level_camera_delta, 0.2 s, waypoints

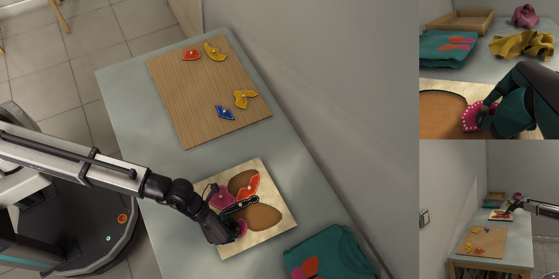R 49 1005 199, 61 77 17, 26 1 -96, 0, tips 17 34 122, 16 60 122, 7 34 78, -8 30 72, -17 31 63. Camera 1037, -3 89 45, 100 3 0

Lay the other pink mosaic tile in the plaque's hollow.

R500494500500500500505t499494500i499506501m500501502r500500501l500500501
